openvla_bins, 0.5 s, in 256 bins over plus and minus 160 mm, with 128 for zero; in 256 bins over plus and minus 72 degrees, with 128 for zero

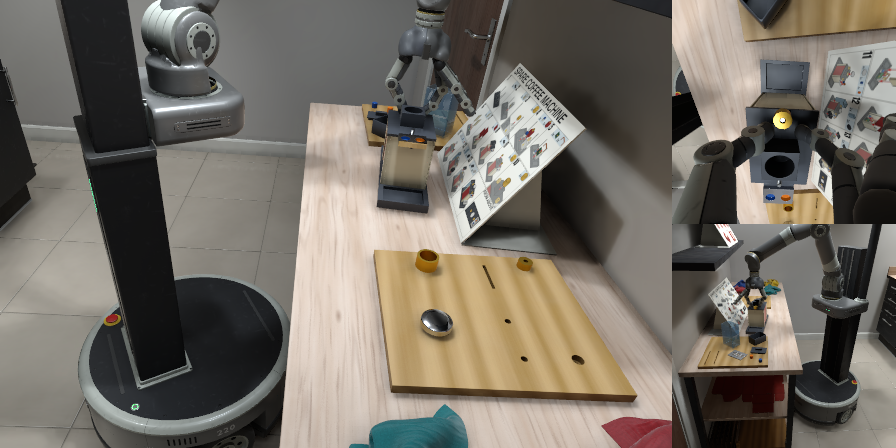R 182 -276 1082, -8 83 56, 99 13 -5, 27, tips 0 -25 175, 30 124 157, 0 25 178, -30 125 157. Base. Camera 1329, 8 -83 -55

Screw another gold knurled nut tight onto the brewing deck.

118 118 142 128 128 128 42 128 129 128 128 128 128 128 128 128 128 128 128 128 128 128
